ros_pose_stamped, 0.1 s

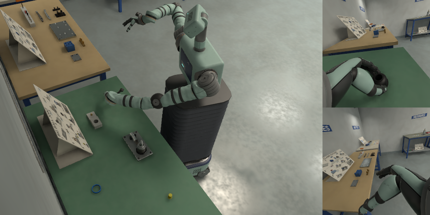R 358 -460 1148, 78 9 -62, 1 -99 -13, 81, tips 13 -10 103, 18 89 104, 3 90 105. L 528 -138 836, -43 -36 -83, -64 77 0, 32, tips 13 -16 104, 20 -60 105, 6 -62 105. Base. Camera 717 1206 2235, -25 -62 -74, -95 30 8
right_pose: {position: {x: 0.3577, y: -0.4602, z: 1.1477}, orientation: {x: -0.899, y: 0.022, z: -0.433, w: 0.060}}
right_gripper: {position: 0.0806}
right_thumb: {thumb_x: 0.0126, thumb_y: -0.0103, thumb_z: 0.1033}
right_index: {index_x: 0.0178, index_y: 0.0890, index_z: 0.1043}
right_middle: {middle_x: 0.0034, middle_y: 0.0896, middle_z: 0.1053}
left_pose: {position: {x: 0.5277, y: -0.1381, z: 0.8357}, orientation: {x: 0.327, y: -0.899, z: 0.100, w: 0.274}}
left_gripper: {position: 0.0319}
left_thumb: {thumb_x: 0.0130, thumb_y: -0.0160, thumb_z: 0.1043}
left_index: {index_x: 0.0201, index_y: -0.0596, index_z: 0.1053}
left_middle: {middle_x: 0.0055, middle_y: -0.0615, middle_z: 0.1050}
base: {forward: 0.0000, left: 0.0000, turn_left: 0.000}

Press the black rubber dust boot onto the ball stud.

right_pose: {position: {x: 0.3579, y: -0.4599, z: 1.1478}, orientation: {x: -0.899, y: 0.022, z: -0.433, w: 0.059}}
left_pose: {position: {x: 0.5276, y: -0.1372, z: 0.8344}, orientation: {x: 0.328, y: -0.899, z: 0.098, w: 0.274}}
left_gripper: {position: 0.0162}
left_thumb: {thumb_x: 0.0138, thumb_y: -0.0254, thumb_z: 0.1028}
left_index: {index_x: 0.0189, index_y: -0.0529, index_z: 0.1034}
left_middle: {middle_x: 0.0047, middle_y: -0.0548, middle_z: 0.1031}
